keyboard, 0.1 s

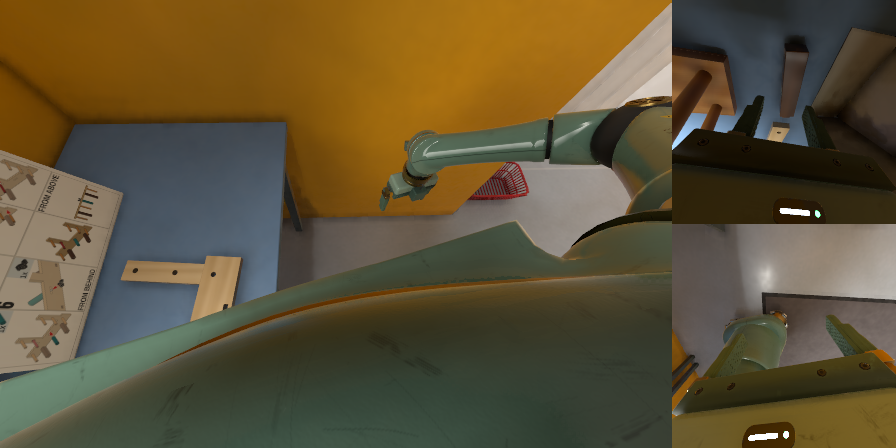R 200 636 343, 0 100 -2, 95 1 31, 110. L -656 541 -158, 30 95 13, -1 -13 99, 54. Base. Camera 628, 2 92 39, 100 -2 0

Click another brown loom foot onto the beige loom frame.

L> a1 f8 w1 q2
